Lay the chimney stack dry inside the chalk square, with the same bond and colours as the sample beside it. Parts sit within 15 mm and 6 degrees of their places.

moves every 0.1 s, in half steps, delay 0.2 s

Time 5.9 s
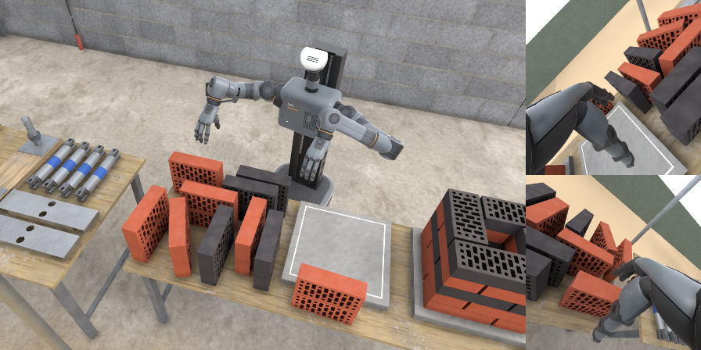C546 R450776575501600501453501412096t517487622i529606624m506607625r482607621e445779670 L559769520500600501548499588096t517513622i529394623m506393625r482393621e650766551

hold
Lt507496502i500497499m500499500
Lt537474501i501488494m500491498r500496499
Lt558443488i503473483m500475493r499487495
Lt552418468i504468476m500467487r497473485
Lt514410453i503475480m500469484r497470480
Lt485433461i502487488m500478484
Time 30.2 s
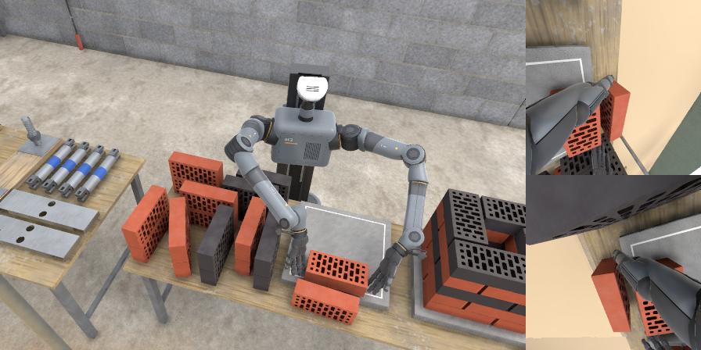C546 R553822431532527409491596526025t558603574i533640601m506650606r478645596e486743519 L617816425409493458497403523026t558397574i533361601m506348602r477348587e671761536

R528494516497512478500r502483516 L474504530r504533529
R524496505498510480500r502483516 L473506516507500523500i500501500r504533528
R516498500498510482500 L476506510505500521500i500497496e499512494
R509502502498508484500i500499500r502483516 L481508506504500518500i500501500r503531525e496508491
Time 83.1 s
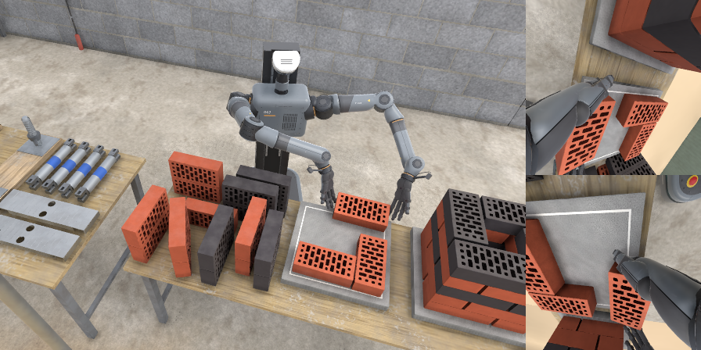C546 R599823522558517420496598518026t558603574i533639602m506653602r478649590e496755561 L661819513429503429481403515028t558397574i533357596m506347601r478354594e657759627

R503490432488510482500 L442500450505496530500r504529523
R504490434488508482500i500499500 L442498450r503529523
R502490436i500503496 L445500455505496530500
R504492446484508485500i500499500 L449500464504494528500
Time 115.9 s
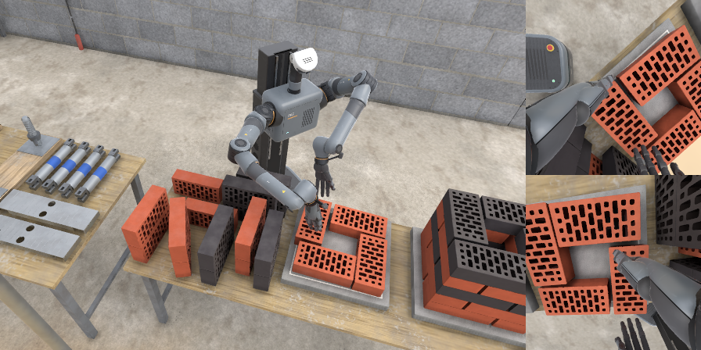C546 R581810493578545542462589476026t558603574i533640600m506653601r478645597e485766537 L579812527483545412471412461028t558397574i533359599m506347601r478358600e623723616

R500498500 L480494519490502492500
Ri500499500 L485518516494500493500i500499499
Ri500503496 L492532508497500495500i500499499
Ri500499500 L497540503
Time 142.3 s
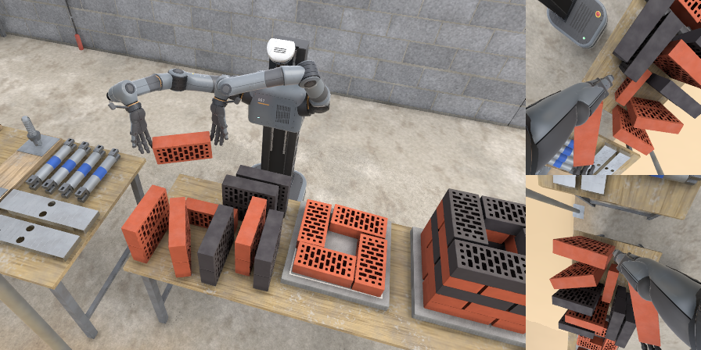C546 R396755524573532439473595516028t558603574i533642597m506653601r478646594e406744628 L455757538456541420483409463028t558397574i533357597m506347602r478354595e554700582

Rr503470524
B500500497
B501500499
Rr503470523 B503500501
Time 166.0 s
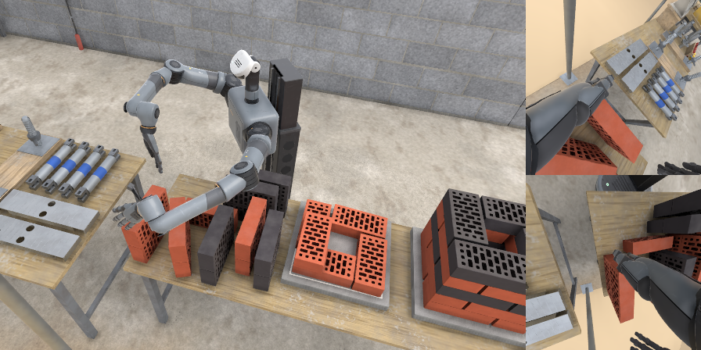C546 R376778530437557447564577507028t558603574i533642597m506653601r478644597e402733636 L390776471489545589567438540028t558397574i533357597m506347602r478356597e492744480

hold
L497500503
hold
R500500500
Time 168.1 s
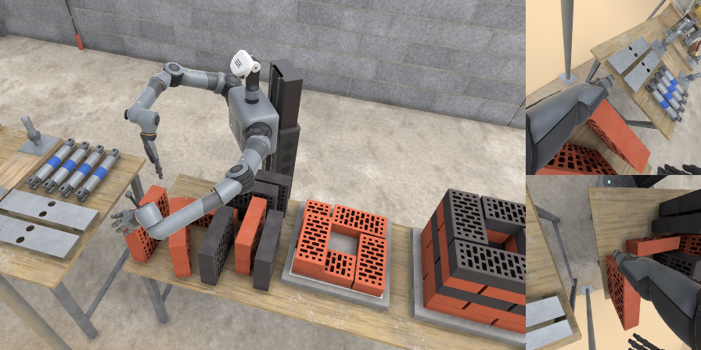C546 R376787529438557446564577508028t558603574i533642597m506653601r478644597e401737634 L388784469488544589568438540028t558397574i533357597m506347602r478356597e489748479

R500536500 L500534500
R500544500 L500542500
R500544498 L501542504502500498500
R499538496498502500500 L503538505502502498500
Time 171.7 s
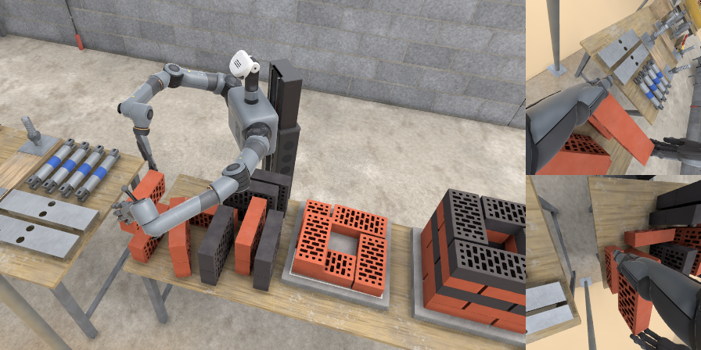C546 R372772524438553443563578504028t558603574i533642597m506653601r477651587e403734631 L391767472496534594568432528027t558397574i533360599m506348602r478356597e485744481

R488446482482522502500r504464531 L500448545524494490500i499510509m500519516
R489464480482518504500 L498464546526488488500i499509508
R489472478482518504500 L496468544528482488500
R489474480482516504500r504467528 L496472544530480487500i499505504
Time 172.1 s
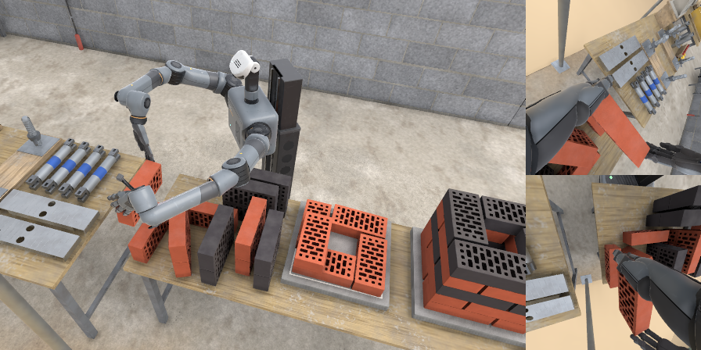C546 R371762523438552441561579507028t558603574i533642597m506653601r477650589e404731630 L389756472486530594560426532025t558397574i533362602m506348603r478355596e488740482

R491474479482516504500 L497472544532480487500i500503503m500518515r503523521
R491474479483514506500 L496472544532478487500i500502501r503525522
R493474479481512506500 L495472542532476487500i500500501m500518515r503525523
R495474479480512504500 L495472540532474489500i500498499r503529526
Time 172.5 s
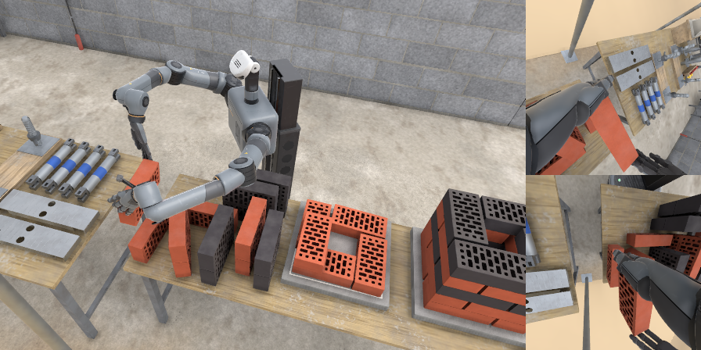C546 R369760522440550437556582512028t558603574i533642597m506653601r478648592e405731629 L388754472467523592545419537024t558397574i532365605m506348602r478351591e494739481

R497474478480512504500 L495472540532474489500i501493494m500517515r503530526
R499474476480510504500 L495472540532472489500i501493492m500517514r504531527
R499474476479508505500 L497472540533470491500i501494493r504532528
R501474475479508505500 L498474537533470491500m500515512r504533528
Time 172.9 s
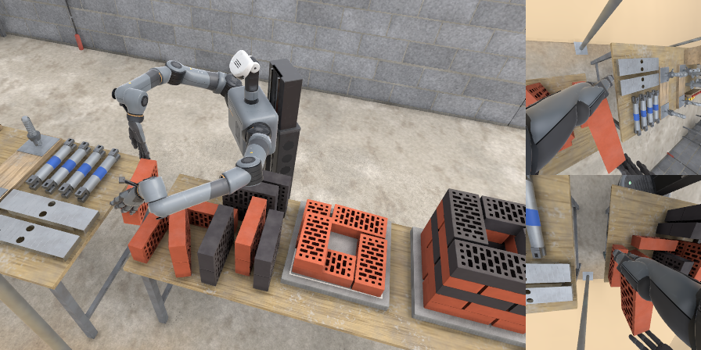C546 R367758521444546431549585518028t558603574i533642597m506653601r478648592e405731629 L386752471446519582527412538025t558397574i533360601m506350605r477350590e500737481

R501474475479508505500 L498474537535468492500m500512510
R502474473477506505500 L498474537535466492500m500510509r504534528
R502474471477506505500 L500474537535466492500m500508507r504533528
R504472472477504505500 L500474537534466495500r504533528
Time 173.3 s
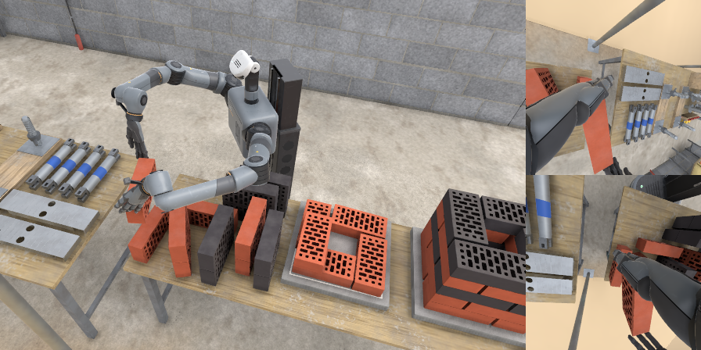C546 R366757521448543426542588522028t558603574i533642597m506653601r478648592e404732630 L386751469430517570514408537025t558397574i533357597m506354608r477350590e507736481

R508470472475502506500 L502478536534464495500m500507506r504532528
R509470469472500504500 L504476536534462495500m500505505
R509472469472500504500 L506476536534460496500m500503503
R511472469472498504500 L506476538534460498500m500502502
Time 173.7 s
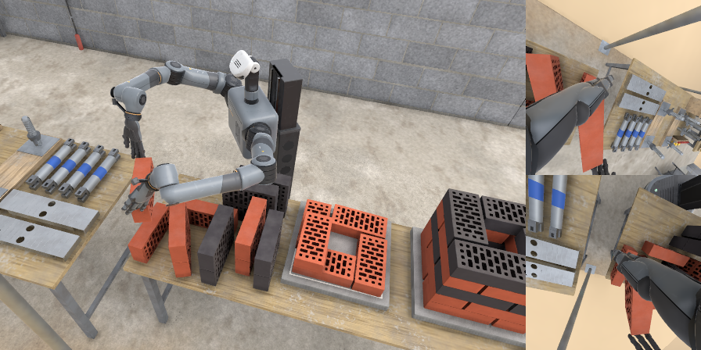C546 R365755519455537419531592524028t558603574i533642597m506653601r478648592e403733632 L388750467416518552500405533023t558397574i533357597m506357611r477350589e513736481

R513470468470496503500 L509480539534460498500m500499500
R515468468469494501500 L513480538534458498500m500498498
R517470467467492501500 L517480537533456501500m500494494
R517470467466490502500 L519480539533456503500m500494493
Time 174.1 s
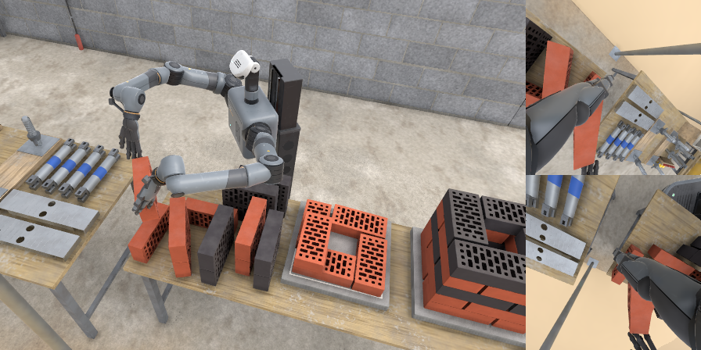C546 R364754517465529411519595524028t558603574i533642597m506653601r478649591e402735634 L392751466407520530488404526023t558397574i533357597m506357613r477349588e519736482

R520470469465490500500 L519482541531456503500m500493493
R522470469467490497500 L517482541531458503500m500494493
R524472470466490493500 L515482540530460506500
R524472470467494491500 L510482537528466508500m500497497r504531528
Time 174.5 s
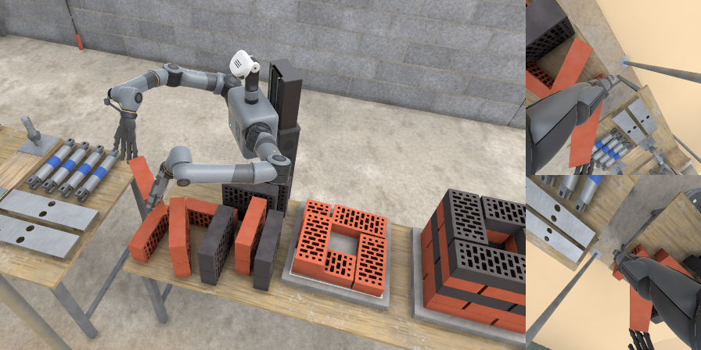C546 R364752515482518403504598517028t558603574i533642597m506653601r478648591e399740636 L400752467403525504476404515027t558397574i533357597m506350604r477350589e524737483

R526476472471500488500 L504480534527472510500
R529476475476504485500 L494480530523478513500
hold
hold
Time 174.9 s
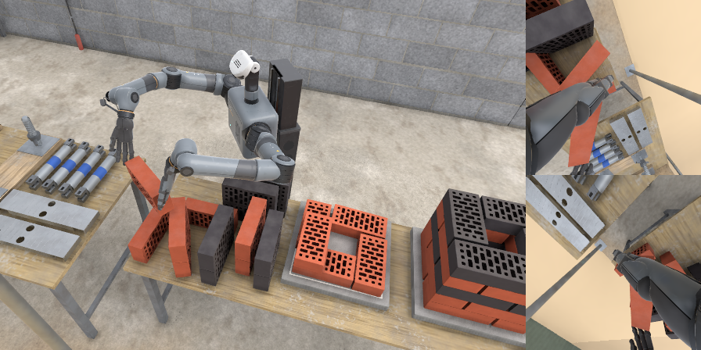C546 R363751514491511401499599511028t558603574i533642597m506653601r478648591e398744637 L404752468404528493472404509028t558397574i533357597m506347601r477350589e526737484

hold
B498500500
B493500500
B487500498
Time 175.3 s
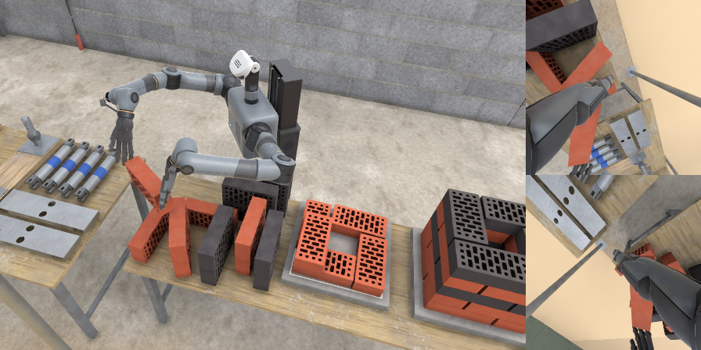C546 R363751514491511401498599511028t558603574i533642597m506653601r478648592e398744637 L405752468404528492471405508028t558397574i533357597m506347601r477350589e527737484

B479500494
B472501489
B466501485
B460501483
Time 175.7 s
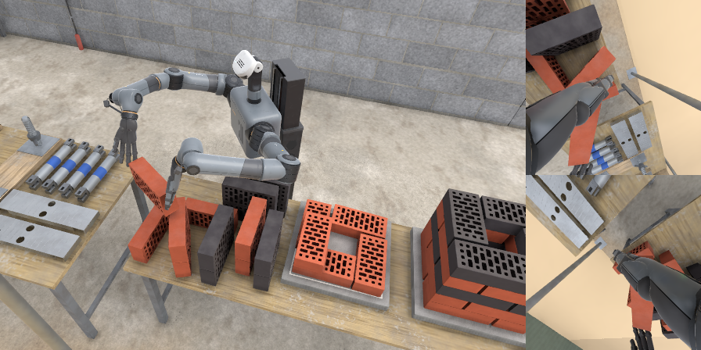C546 R370751514492511401498599511028t558603574i533642597m506653601r478648592e406744639 L413753469404528491471405508028t558397574i533357597m506347601r477350589e536737487

B454502483
R534476478 B449502483
B444503485
B440503487
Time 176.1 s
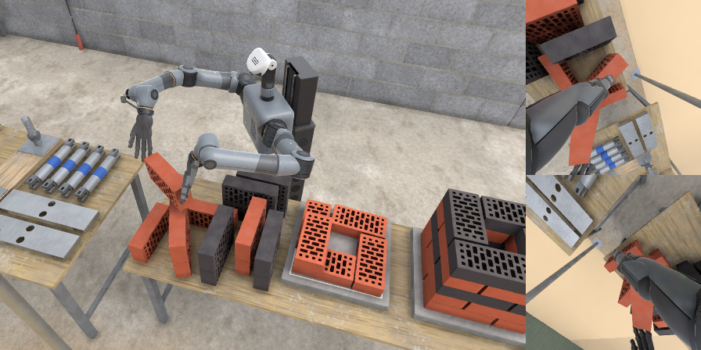C546 R385751525490511401498599511028t558603574i533642597m506653601r478648592e425744649 L426753478404528494471405508028t558397574i533357597m506347601r477350589e550737493

B436503487
B433503489
B431503490
B430502492
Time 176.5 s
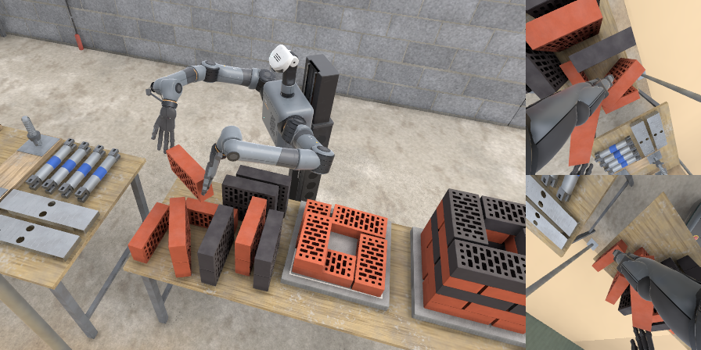C546 R407751539486511402499599511028t558603574i533642597m506653601r478648592e453744662 L447752491404528497472405509028t558397574i533357597m506347601r477350589e572737501

B429502493
B428502493
B429502492
B430502493
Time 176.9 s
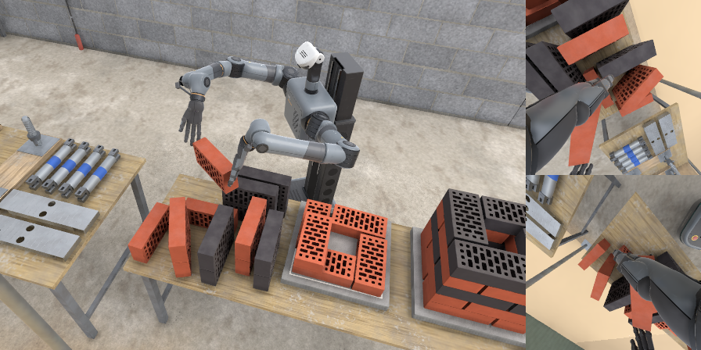C546 R438751554482511402499599511028t558603574i533642597m506653601r478648592e484744674 L476752505404528501472405511028t558397574i533357597m506347601r477350589e598737510

B432502493
B435501494
B439501495
B443501495
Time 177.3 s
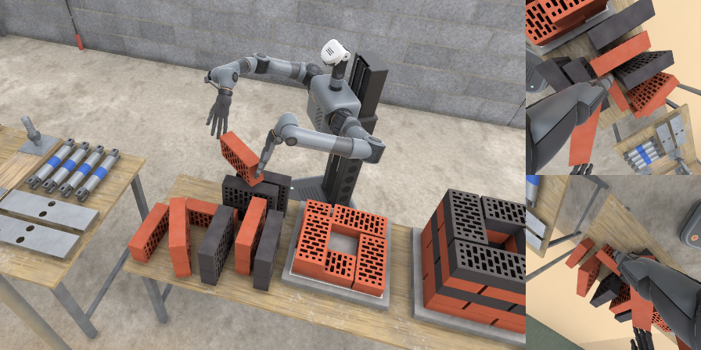C546 R465751566479511403500599511028t558603574i533642597m506653601r478648592e515744685 L501752516404528504472405511028t558397574i533357597m506347601r477350589e624737517

B447501494
B452501495
B458501495
B464501497
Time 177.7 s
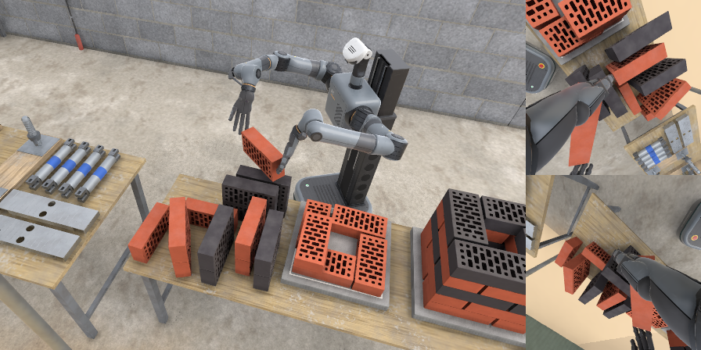C546 R487751575477511403500599511028t558603574i533642597m506653601r478648592e538744692 L522752524404528506473405512028t558397574i533357597m506347601r477350589e644737522

B470501499
B477501500
B484501501
B491501501
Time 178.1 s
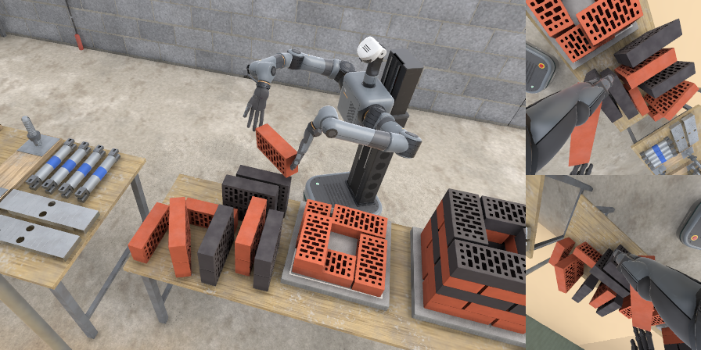C546 R498751580476511404500599511028t558603574i533642597m506653601r478648592e553744697 L532752528404528507473405512028t558397574i533357597m506347601r477350589e655737525

B497501503
B500501510
B500501522
R530478469 B500501535
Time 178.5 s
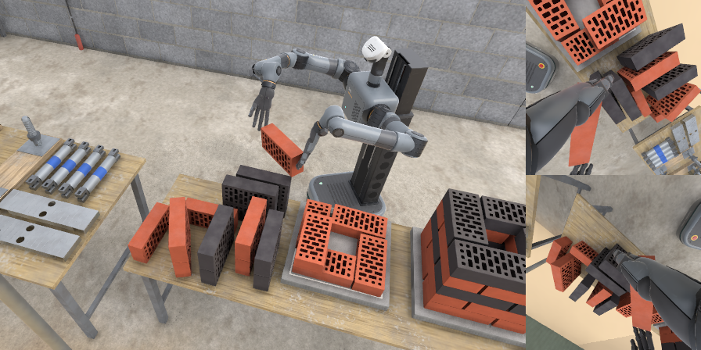C546 R502751578477511403500599511028t558603574i533642597m506653601r478648592e554744695 L537752527404528505473405512028t558397574i533357597m506347601r477350589e660737526

L495478522 B500501549
R536476467 B500501559
B500501567
L487478523 B500501572
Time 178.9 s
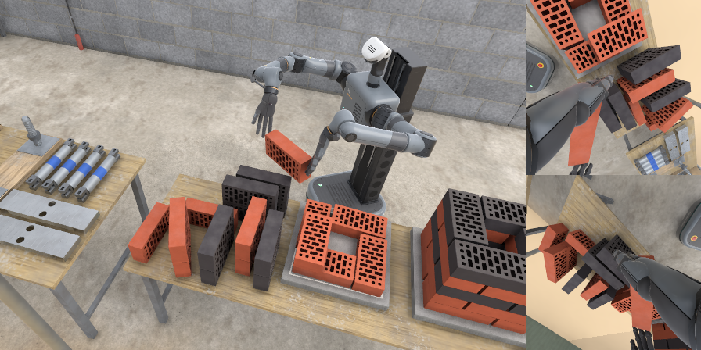C546 R514751557491511401499599512028t558603574i533642597m506653601r478648591e549743680 L555752512404527492472404508028t558397574i533357597m506347601r477350589e677737527

R536476478 B499501575
B499501575
B499501573
B499501568
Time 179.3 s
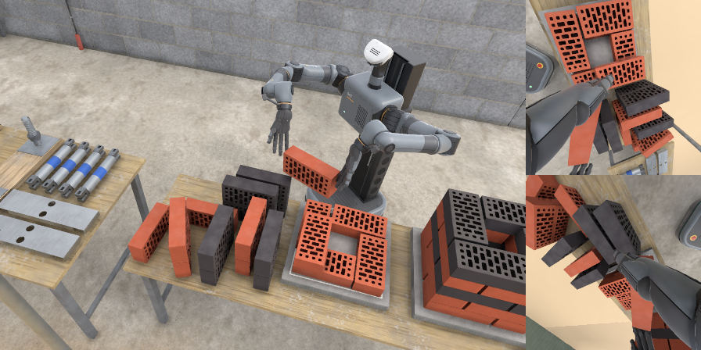C546 R534751531510512401497599511028t558603574i533642597m506653601r478648592e545743655 L584752494407527474471404503028t558397574i533357597m506347601r477350589e704737534

B499501560
R535478490 B499501549
B499501537
R534478495 L469476519 B499501525
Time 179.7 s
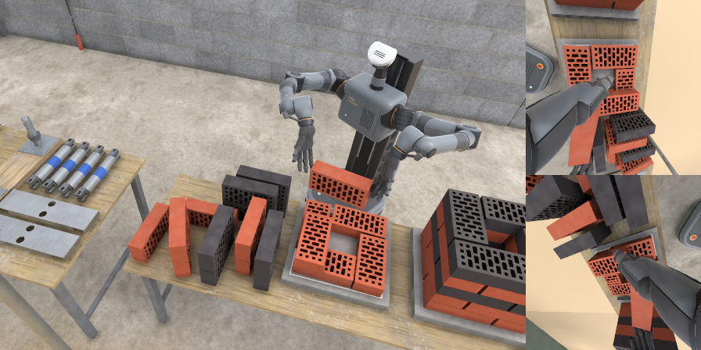C546 R564751507531512406494599510028t558603574i533642597m506653601r478648592e547743634 L620752482415528455471404497028t558397574i533357597m506347601r477350589e725737545

R532478497 B500501512
R532478497 L467478518
hold
hold
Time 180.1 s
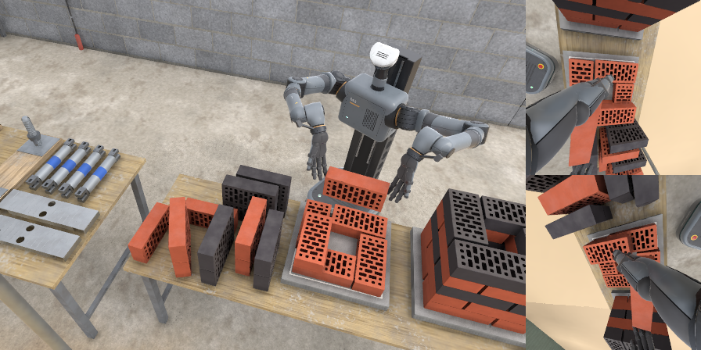C546 R570751502536511407494599509028t558603574i533642597m506653601r478648592e547744629 L628752480418528451471405495028t558397574i533357597m506347601r477350589e730737548

hold
hold
L476478513r504531528
Lr504531528
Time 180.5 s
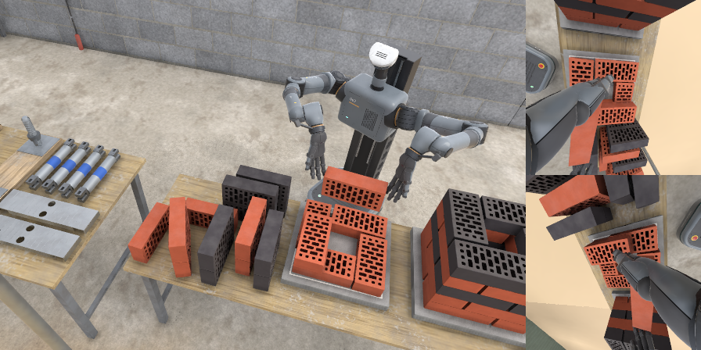C546 R569751503535511407494599509028t558603574i533642597m506653601r478648591e547744629 L627752481417528451471405495028t558397574i533357597m506347601r477350589e729737548

Lr504531528
Lr504531528
Lr504531528 B500500500
R542488486 L480490519r504531528
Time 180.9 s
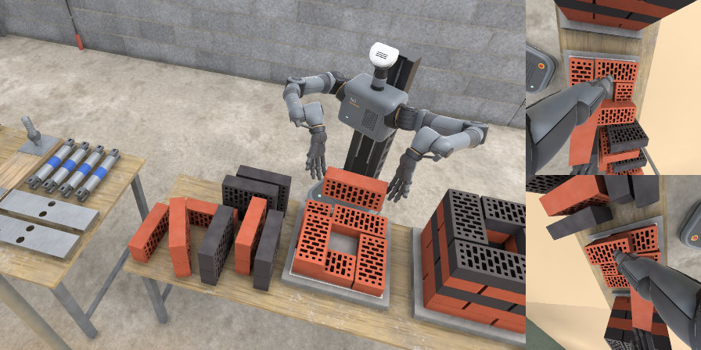C546 R570751503536511407494599509028t558603574i533642597m506653601r478648592e547744629 L627752480417528451471405495028t558397574i533357597m506347601r477350589e729737548

R546502477 L486508521r504531528
R549524471 L491532523r504531528
R550542468492508473500 L493548522r504531528
R548558475 L488560519
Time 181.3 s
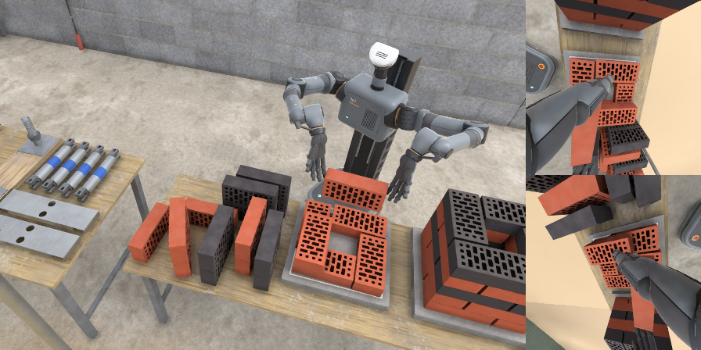C546 R570754501536511407493599509028t558603574i533642597m506653601r478648592e548746627 L629756481418528451470405495028t558397574i533357597m506347601r477349588e732739550

R544564484 L479564515
R541566493r503469525 L472564512
R542566495r503469524 L472564510r504533530
R542558497r503469524 L472556510r504533530
